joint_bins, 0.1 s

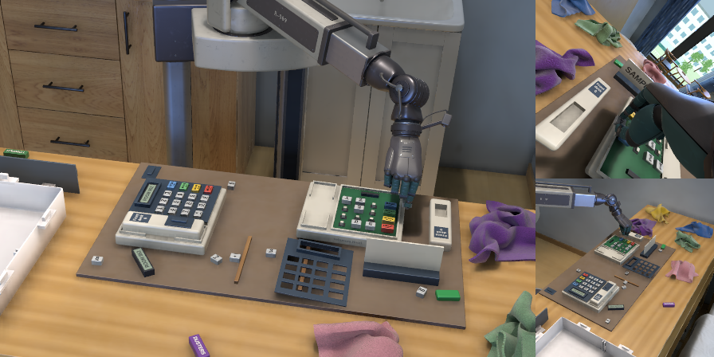R joints -33 81 97 -30 -58 58, 635 303 74, -2 1 -100, 97 -23 -2, 0, tips 15 37 122, 16 62 122, 6 33 78, -8 29 71, -17 30 61. Torso joints 711. Base. Camera 1986 -190 1025, -83 12 -54, 12 99 3

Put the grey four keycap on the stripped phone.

135 129 119 133 126 122 0 128 128 128 128 128 128 128 128 127 128 127 126 128 128 128 128 128 128 128
